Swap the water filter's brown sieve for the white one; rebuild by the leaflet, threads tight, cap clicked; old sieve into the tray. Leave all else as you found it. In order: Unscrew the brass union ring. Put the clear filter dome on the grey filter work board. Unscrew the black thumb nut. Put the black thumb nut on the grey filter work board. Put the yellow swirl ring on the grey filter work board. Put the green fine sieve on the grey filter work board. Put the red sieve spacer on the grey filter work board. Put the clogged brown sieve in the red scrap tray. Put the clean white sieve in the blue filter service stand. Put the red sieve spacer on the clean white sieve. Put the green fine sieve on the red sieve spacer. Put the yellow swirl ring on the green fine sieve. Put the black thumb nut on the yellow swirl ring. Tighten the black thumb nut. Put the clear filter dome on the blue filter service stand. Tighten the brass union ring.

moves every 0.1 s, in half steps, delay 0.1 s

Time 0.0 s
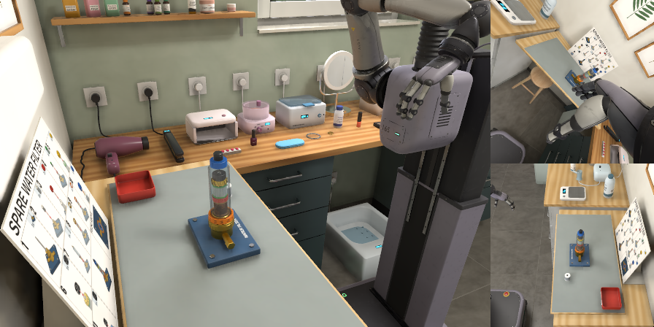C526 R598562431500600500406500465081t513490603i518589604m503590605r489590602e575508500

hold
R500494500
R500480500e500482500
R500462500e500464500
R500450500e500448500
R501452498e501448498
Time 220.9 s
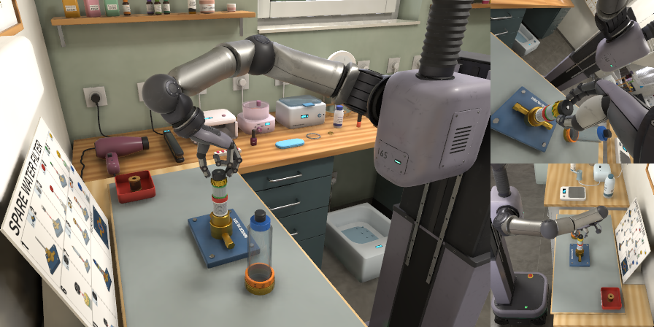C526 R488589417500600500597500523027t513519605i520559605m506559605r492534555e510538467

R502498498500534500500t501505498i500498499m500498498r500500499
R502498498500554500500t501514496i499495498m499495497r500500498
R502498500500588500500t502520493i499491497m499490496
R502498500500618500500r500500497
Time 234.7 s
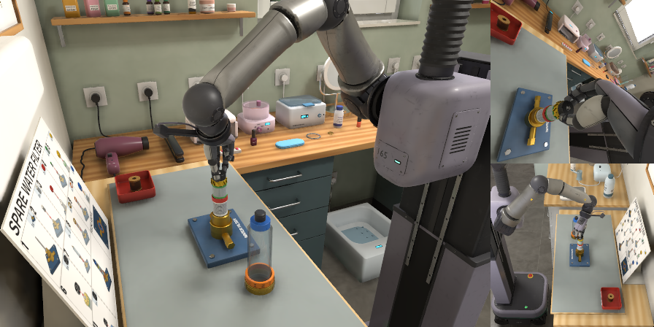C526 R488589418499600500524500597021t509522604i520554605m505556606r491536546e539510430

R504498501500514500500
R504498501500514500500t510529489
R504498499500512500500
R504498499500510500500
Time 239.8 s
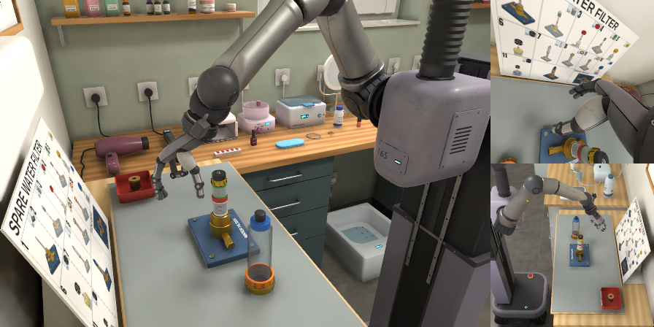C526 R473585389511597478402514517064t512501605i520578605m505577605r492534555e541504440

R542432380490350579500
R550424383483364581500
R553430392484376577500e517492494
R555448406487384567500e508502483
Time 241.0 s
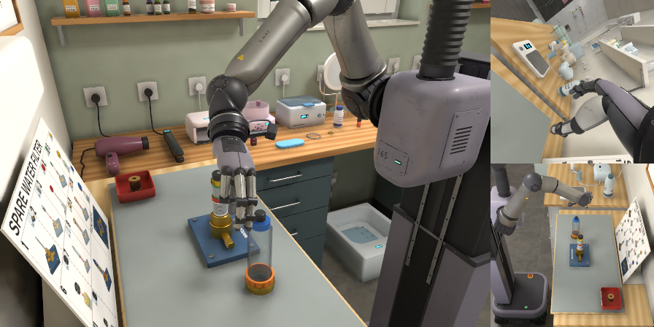C526 R503578362494595469533473410064t512501605i520578605m505578605r492534555e544504436

R549532573541444495500e504504486
R532518577541460497500e509498491
R517504573536474501500e514492498
R504494563532486502500e516490502
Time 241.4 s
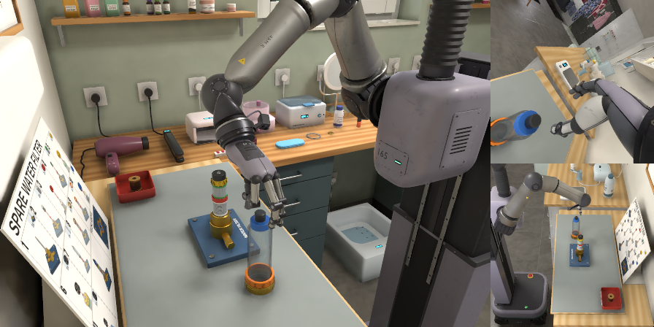C526 R509583373501599487554488417064t512501605i520578605m505578605r492534555e544504434

R497490550524494503500
R498490532516496502500
hold
hold
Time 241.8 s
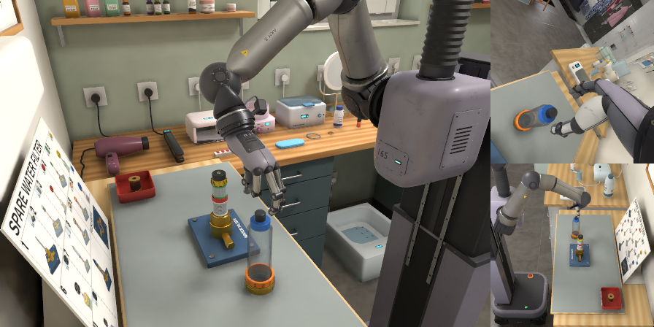C526 R509582381500600499558499418064t512501605i520578605m505578605r492534555e546503435

R500498502502500500500
hold
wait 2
R502520500
R502546502
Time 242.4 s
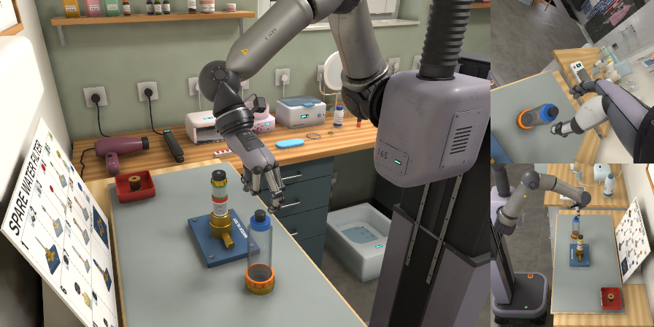C526 R509581381500600500558500419064t512501605i520578605m505578605r492534555e547503435

R503576504
R501594506
R501590504e461530491
R502572502500502500500
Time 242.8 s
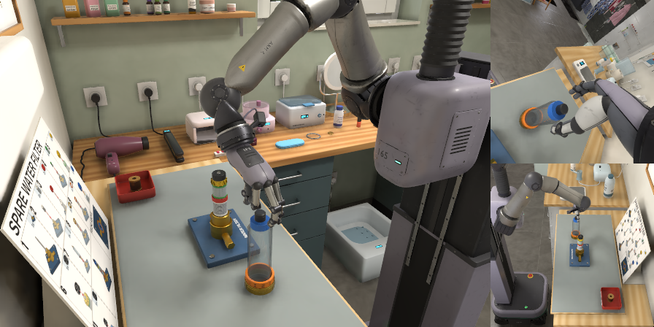C526 R509590382500600500558500419064t512501605i520578605m505578605r492534555e543505433

R504544501
R504522501
R502508500
hold
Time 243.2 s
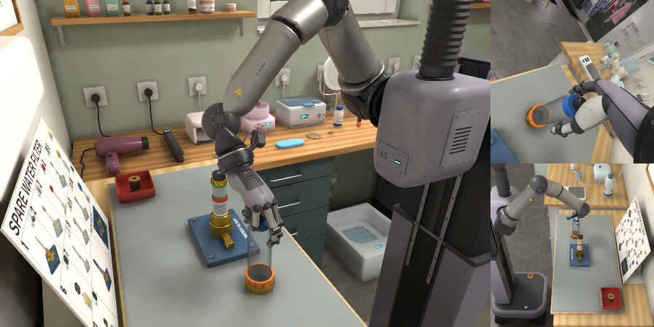C526 R509600382500600500557500418064t512501605i520578605m505578605r492534555e539509432

hold
hold
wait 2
Rt500508500i500492500m500492500
Rt500511500i500488500m500488500
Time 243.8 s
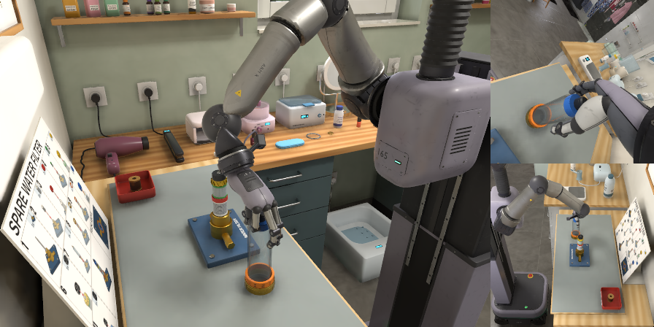C526 R509600382500600500557500418064t512501605i520578605m505577605r492534555e539509432

Rt500511500i500488500m500488500
Rt500510500i500488500m500488500
Rt500510500i500495500m500495500
Rt501502500i500499500m500499500
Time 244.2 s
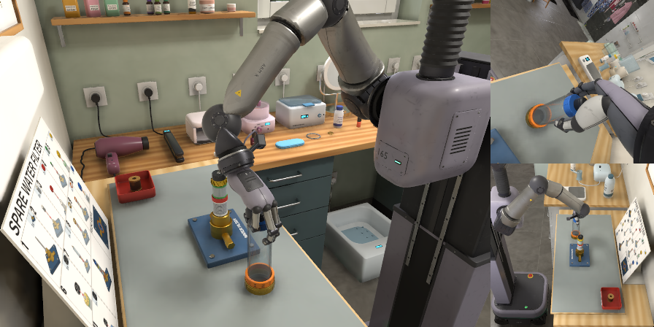C526 R509600382500600500557500418041t512511605i520564606m505564606r492534555e539509432

Rt501513498i499495499m500496498r500500499
Rt502522495i499490498m500490497r500500498
Rt502525494i499487497m500488496
Rt502526493i499485497m500485496r500500498
R502494500i498484497r500500498
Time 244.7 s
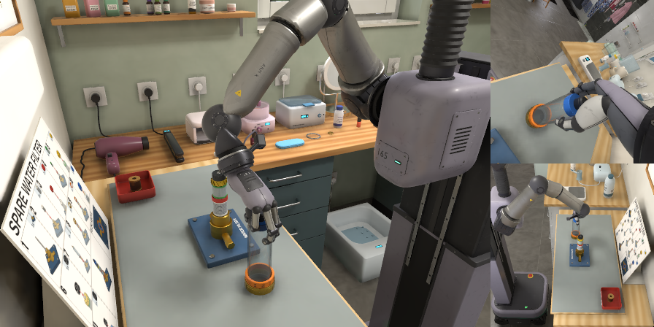C526 R509600382500600500557500418039t513513605i520565605m505565605r492534553e539509432

R502488500r500500498
R502476500i498485497r500500498
R502462500
R500438500t502527493m499487496r500500498
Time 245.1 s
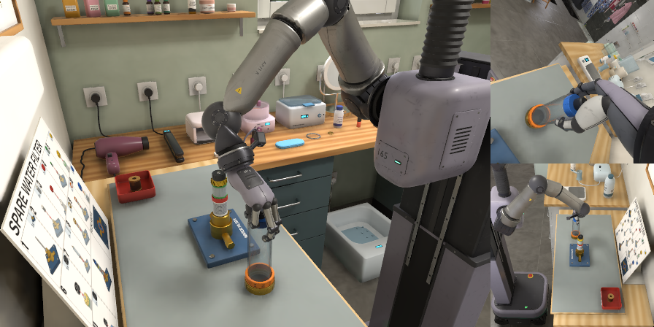C526 R509598382500600500557500418038t513513604i520563605m506563605r492534551e539508432

R500406502
R497380508e545460524
R494364517500504500500i498486497r500501498e546460532
R486360528500506500500e541462538
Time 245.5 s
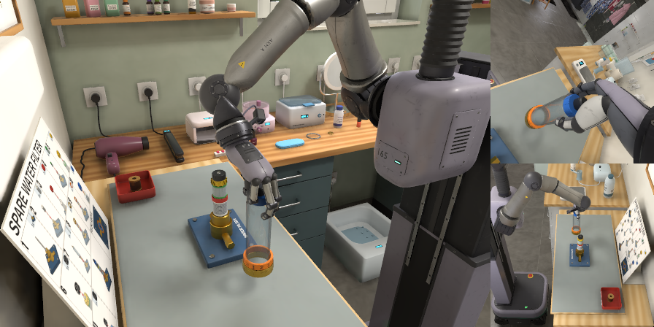C526 R509585383500600500557500418038t512513604i520564605m505563605r492534549e545504434

R478362542502508500500e537468541
R468370556502512500500
R463382570502514500500r500501499
R453396583500518500500
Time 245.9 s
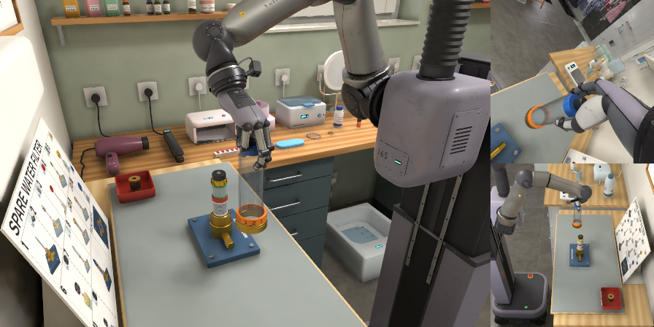C526 R505564389500600500553500415038t512513604i520564605m505563605r492535548e551499440

R447412596500520500500
R440432605500520500500
R437454613500522500500
R442478603500520500500
